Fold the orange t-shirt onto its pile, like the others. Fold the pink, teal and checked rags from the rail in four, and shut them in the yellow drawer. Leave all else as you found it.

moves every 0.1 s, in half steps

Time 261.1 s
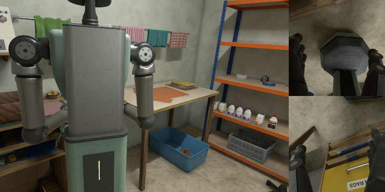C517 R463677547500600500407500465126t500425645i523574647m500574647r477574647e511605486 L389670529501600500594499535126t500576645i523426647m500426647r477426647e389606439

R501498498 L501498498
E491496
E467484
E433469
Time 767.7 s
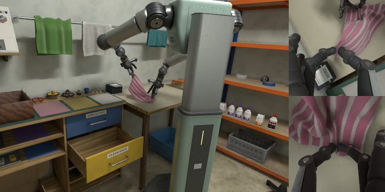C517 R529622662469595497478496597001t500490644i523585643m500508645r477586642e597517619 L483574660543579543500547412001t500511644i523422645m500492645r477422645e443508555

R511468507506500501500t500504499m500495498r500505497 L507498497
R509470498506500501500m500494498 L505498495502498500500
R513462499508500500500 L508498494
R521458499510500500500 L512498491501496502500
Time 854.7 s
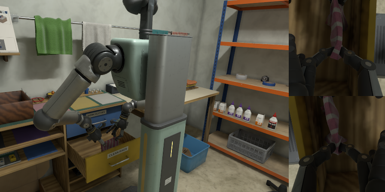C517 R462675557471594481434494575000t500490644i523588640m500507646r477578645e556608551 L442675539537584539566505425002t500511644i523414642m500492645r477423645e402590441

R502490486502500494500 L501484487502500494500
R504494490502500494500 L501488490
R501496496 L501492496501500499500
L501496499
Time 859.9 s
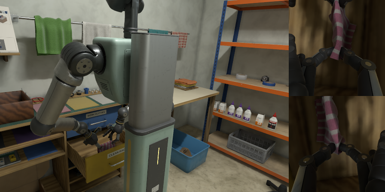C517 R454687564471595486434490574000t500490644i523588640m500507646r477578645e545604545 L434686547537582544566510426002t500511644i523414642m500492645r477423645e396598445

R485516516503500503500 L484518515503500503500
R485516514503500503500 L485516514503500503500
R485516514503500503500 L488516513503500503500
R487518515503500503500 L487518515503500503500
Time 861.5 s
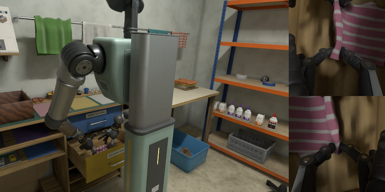C517 R442704578464593494435479573000t500490644i523588640m500507646r477578645e531604550 L422703560531581550565521427002t500511644i523414642m500492645r477423645e402599462

R487518512 L488520513504500504500
R489520512503500503500 L489520512
R489518512503500503500 L488518511503500503500
R491516510503500503500 L489514512503500503500
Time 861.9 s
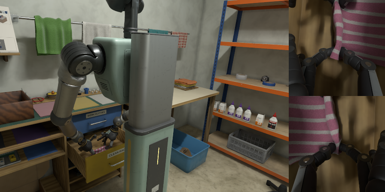C517 R439709581462592496435477573000t500490644i523588640m500507646r477578645e526604551 L419708563529580552564524427002t500511644i523414642m500492645r477423645e406598469

R491510508503500503500 L492512509
R493508505 L495508506501500501500
hold
hold
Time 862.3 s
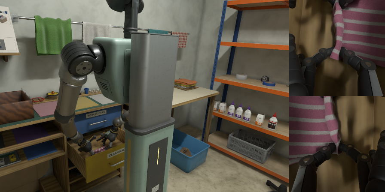C517 R438711582461592497436475572000t500490644i523588640m500507646r477578645e523604552 L418709565529580553564525428002t500511644i523414642m500492645r477423645e408597474

hold
L500498497
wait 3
R499498501501500501500 L499498501501500501500
R496500504503500503500 L496498504503500503500
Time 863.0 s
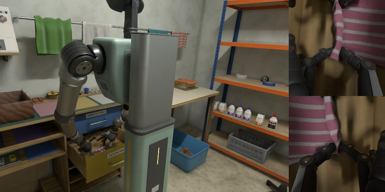C517 R438710582461592497436475572000t500490644i523588640m500507646r477578645e523604552 L418709565529580553564525428002t500511644i523414642m500492645r477423645e408597474

R493500507504500504500 L495500506504500504500
R491500508504500504500 L493500507504500504500
R492500509504500504500 L493500507504500504500
R493500507504500504500 L492498506504500504500
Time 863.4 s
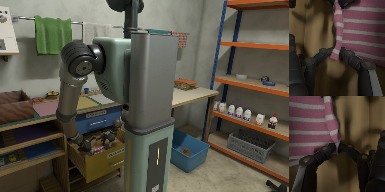C517 R436711584458591500436471571000t500490644i523588640m500508646r477578645e522603552 L417710567526579556563529428002t500511644i523414642m500492645r477423645e409597476

R495500503 L495498503
R496498502503500503500 L497498503503500503500
R497498503
hold
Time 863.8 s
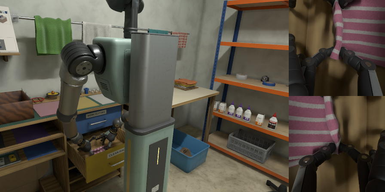C517 R436711585457590501437468571000t500490644i523588640m500508646r477578645e522603552 L416710567525578557563532429002t500511644i523414642m500492645r477423645e410597477

hold
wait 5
R500498497501500501500t500506498i500502499m500492497r500502499 L501496499503500503500
R499496499504500504500t500502499i500506496m500496498r500512493 L501494499504500504500r500499499
R500496500507500507500t500497500i500512491m500503500r500516491 L500494500506500505500t500491497i500496497m500514494r500493496
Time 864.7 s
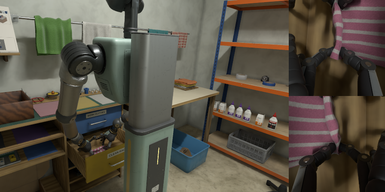C517 R435711585456590502437467571000t500490644i523590640m500508646r477579645e522604551 L416710567524578558563533429002t500511644i523414642m500492645r477423645e409597475

R500496500510500506500t500498500r500520487 L497496500509500508500t500498499i500492494m500503498r500486492
R503496500510500506500t500494501m500507501r500514490 L499496499510498509500t500506501i500486489m500493501r500478486
R497492503509500508500t500497501m500504501r500511491 L501494499509498508500t500503501i500486489m500495501
R497494503509500508500t500495500i500504496m500505500r500510491 L500494500509500508500t500507501m500492501r500488491
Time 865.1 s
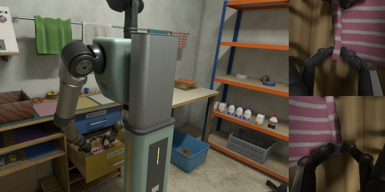C517 R435710585451587508439459568009t500486645i523599632m500513647r477596635e526605549 L415709568519575563561542433009t500514644i523402633m500488646r477403634e409600469

R497494503509502508500t500498500m500501500r500510491 L499496499509500508500t500503501m500497501r500497498
R499494501509500508500t500496500i500504496m500504500 L499496501509500508500t500505500m500495500r500499499
R499494501510500509500t500498500i500503498m500502500 L500494500509500508500t500502500m500499500r500498498
R499496501510500509500t500495500m500505500r500506494 L501494499509500508500t500505500m500496500r500498498
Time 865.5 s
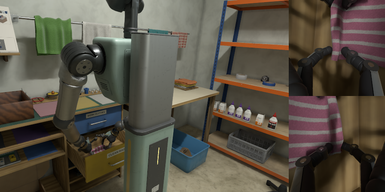C517 R435710586445583514442451565016t500483645i523600632m500516647r477602630e530606547 L415708568515572568558549435018t500518645i523397629m500483646r477399631e410601466

R500496500509500508500t500499500i500503497m500501500r500506495 L499496499509500508500t500502500m500499500
R500496500509500508500t500496500m500504500 L500496500509500508500t500504500m500495500
R500494500507500507500t500494500m500506500r500502498 L501494499509500508500t500505500m500494500
R501492499504500504500r500497503 L501492499506500505500m500495500
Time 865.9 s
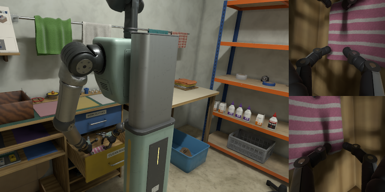C517 R434709586441578520445443561024t500479645i523602629m500520647r477607625e532606545 L415707568511568573555557439026t500522645i523397629m500479647r477398629e411602463

R503492497r500496504 L500490500e490498496
R503490497 L500488500
R501486499 L501486499
R501484499 L503484497
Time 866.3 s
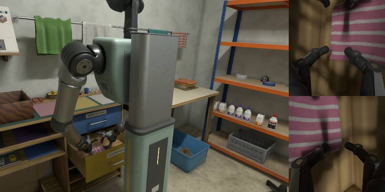C517 R434707586440578520446442561031t500475645i523603629m500524647r477603628e534606544 L415706569510567573554558439031t500525645i523397629m500476647r477398629e409602461

R501484499 L503484497
R501488499 L501486499
R501492496 L500492497
R501494499 L501494499
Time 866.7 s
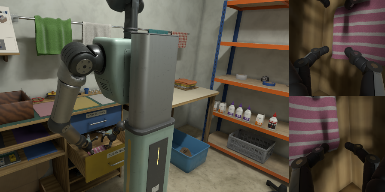C517 R435704586440578520446443561031t500475645i523603629m500524647r477603629e536606544 L415703568510568573554558439031t500525645i523397629m500476647r477398629e407602459

R501496499501500501500
hold
hold
R515492486t500499500 L515494486t500501500
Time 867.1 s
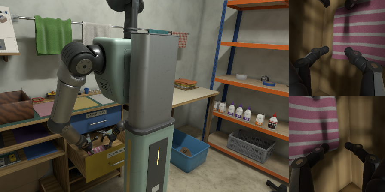C517 R435704586440577520446442561031t500475645i523603629m500524647r477603629e536606544 L415703568510567573554558439031t500525645i523397629m500476647r477398629e407602458

R528486471m500501500 L531486471m500499500
R541478459499500499500e557494487 L541478456
R545470455t500499500 L544470453500500500500t500501500
R541466456 L538468454499502499500
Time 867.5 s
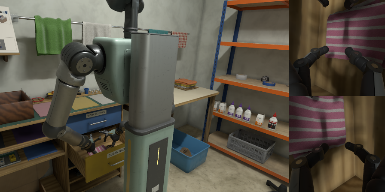C517 R443700578440578520446443561033t500474645i523603629m500525647r477603629e548605541 L423699560510568573554558439033t500526645i523397629m500475647r477398629e406603447

R531464458500498497500 L530464457
R521456465 L520456462499500499500e478490449
R515448468 L512448465499496501500e476486455
R514442469500502500500 L508440467497496503500e475484453
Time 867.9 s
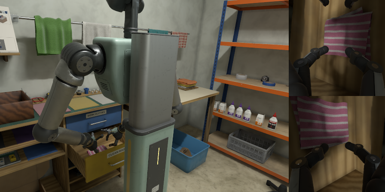C517 R448690570441579519444444561033t500474645i523603629m500525647r477603629e558602538 L427689552509569572555557439034t500526645i523397629m500475647r477398629e401601435

R511434472 L505434467496498504500
R510430477503500500500 L501430472496498504500
R509428478 L500428473497496503500
R507430483501500499500 L496430475497496503500
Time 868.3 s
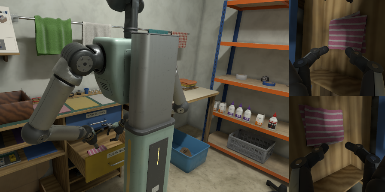C517 R450676564442579520445443561033t500473645i523603629m500525647r477603629e567599536 L428675545506571570555557438034t500526645i523397629m500475647r477398629e396598425

R503430487t500499500m500501500 L494432476498496506500t500501500m500499500
R502436494503502500500 L493436478499496507500
R500436497506502502500m500501500 L491436476498494509500m500499500e482482478
R500440497507502501500m500501500 L486438477498492511500t500501500m500499500e482482481
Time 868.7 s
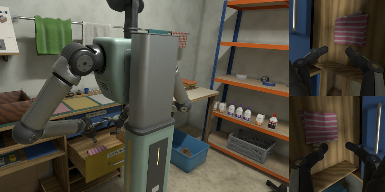C517 R450662563442578522446442561035t500473645i523603629m500525647r477603629e571597536 L426661540500572569554558439035t500527645i523397629m500475647r477398629e393594419

R500440497507504501500t500499500m500501500 L483440477498492511500t500501500m500499500
R499440499509504502500m500501500e509494505 L476442476498492511500t500501500m500499500
R499442499509502502500t500499500m500501500 L472442475499492513500t500501500m500499500
R497442500507502501500t500498500m500501500 L467444474499492513500t500501500m500499500
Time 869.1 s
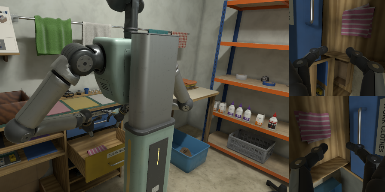C517 R450650563442576527447439559036t500472645i523603629m500526647r477603629e573596537 L421649535490573568553561441037t500528645i523397629m500474647r477398629e389590414

R497442500506504502500t500499500 L466446475498492511500m500499500
R496442502507504504500t500498500m500502500 L460444475497492513500t500502500m500498500
R496444502509502502500t500499500m500501500 L457446476498492514500t500501500m500499500
R496448504507502501500t500499500m500501500 L458452478499492513500t500502500m500499500
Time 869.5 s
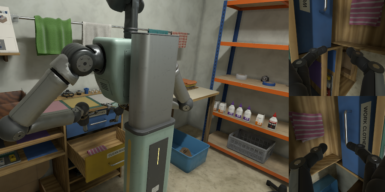C517 R449636563441574533450434556039t500471645i523603629m500528647r477603629e573596537 L412636529478573565550566444040t500529645i523397629m500472647r477398629e386585410

R495456506506502502500t500499500m500501500 L459458480499492510500m500499500e481478491
R493464505504502501500 L466464484499494507500
R496472504504502501500 L475472489499496507500
R499484501 L487486494
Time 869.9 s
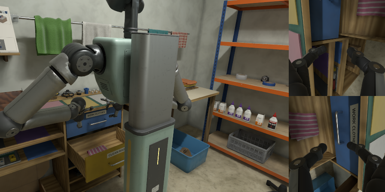C517 R448628565441572536451432555041t500470645i523603629m500529647r477603629e571597538 L404628525471572564548568445041t500530645i523397629m500471647r477398629e383581408

hold
L500498500
hold
hold
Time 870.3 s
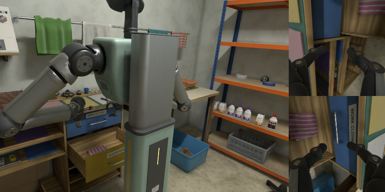C517 R448628565441572537451432555041t500470645i523603629m500529647r477603629e571597538 L403628525471571564548568445042t500530645i523397629m500471647r477398629e382581408

hold
hold
R503498500
L503500500
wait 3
R501498499 L501496499
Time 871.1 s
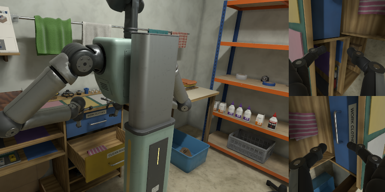C517 R448628565441572537451432555041t500470645i523603629m500529647r477603629e571597538 L404628525471571564548568445042t500530645i523397629m500471647r477398629e383581408

R501490499e499492501 L501490499e499492501
R501480499e499480501 L501482499e499482501
R501472499e499470501 L501472499e501472501
R501464499e500464500 L501464499e501464501
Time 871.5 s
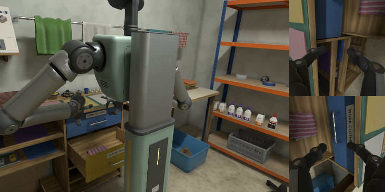C517 R448624565441572537451432555041t500470645i523603629m500529647r477603629e571593538 L403624525471571564548569445042t500530645i523397629m500471647r477398629e382577408

R501456499e499460501 L501456499e500460500
R501448499e497460500 L501448499e499456501
R501452499e497460500 L503450500e499458501
R501452499e499460501 L503452500e499458501
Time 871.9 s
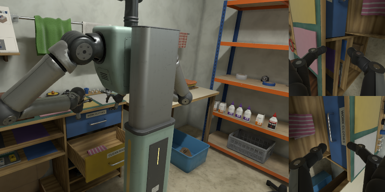C517 R448614565441572537451432555041t500470645i523603629m500529647r477603629e570584538 L404614525471571564548568445042t500530645i523397629m500471647r477398629e382568408

R501456499e499460501 L501458499e500460500
R503460500e500460500 L501460499e500460500
R503460500e499460499 L500460500e500460500
R501460499e499460499 L500460500e501462501
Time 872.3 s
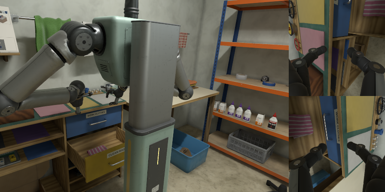C517 R448605565441572537451432555041t500470645i523603629m500529647r477603629e571576538 L403605525471571564548568445042t500530645i523397629m500471647r477398629e382559408

R501458499e497460500 L501458499e501460501
R501460499e499460501 L504458498e501460501
R501460499e499460501 L503460500e500460500
R501462499e499460499 L501462499e501460501
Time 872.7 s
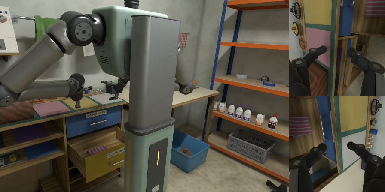C517 R448596565441572537451432555041t500470645i523603629m500529647r477603629e571567538 L404596525471571564548568445042t500530645i523397629m500471647r477398629e382551408

R501458499e499460499 L501460499e500460500
R501458499e499460499 L501458499e500460500
R501458499e499460501 L501456499e500460500
R501462499e499460501 L501460499e501462501
